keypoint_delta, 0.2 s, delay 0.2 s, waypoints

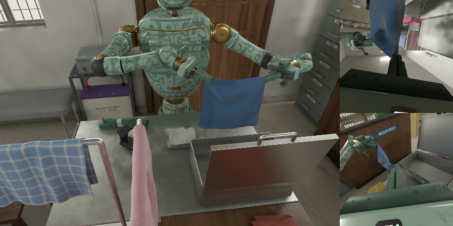R 148 462 867, 84 30 -45, -47 0 -88, 2. L 380 460 847, -87 9 -49, 48 -9 -87, 2. Base. Camera 769, -2 59 81, 100 3 0

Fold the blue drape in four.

R511502524503500504499500496 L508493543515523482508524489 B500500500
